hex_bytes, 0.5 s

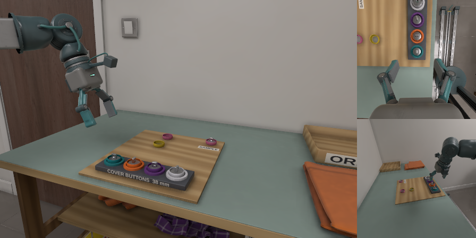R -191 178 580, 39 91 -11, -30 1 -96, 83. Camera 320, 1 28 96, 100 -3 0

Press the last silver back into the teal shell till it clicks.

8007FD7157F38047F8010
